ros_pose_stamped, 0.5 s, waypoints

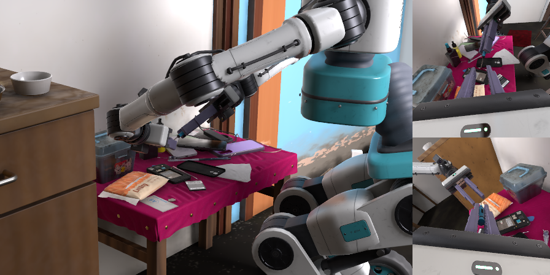R 451 -21 135, 41 85 -32, 61 -52 -60, 13. L 478 56 122, -8 -88 -46, -100 9 0, 30. Base. Camera -95 1618 706, 27 -91 -32, -96 -29 2
right_pose: {position: {x: 0.4512, y: -0.0210, z: 0.1353}, orientation: {x: -0.794, y: -0.177, z: -0.358, w: 0.458}}
right_gripper: {position: 0.0128}
left_pose: {position: {x: 0.4779, y: 0.0558, z: 0.1220}, orientation: {x: 0.575, y: -0.632, z: 0.349, w: 0.384}}
left_gripper: {position: 0.0298}
base: {forward: 0.0000, left: 0.0000, turn_left: 0.000}

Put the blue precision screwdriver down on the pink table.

right_pose: {position: {x: 0.4475, y: -0.0240, z: 0.1356}, orientation: {x: -0.635, y: -0.499, z: -0.440, w: 0.393}}
right_gripper: {position: 0.0000}
left_pose: {position: {x: 0.4592, y: 0.0427, z: 0.1479}, orientation: {x: 0.542, y: -0.630, z: 0.361, w: 0.423}}
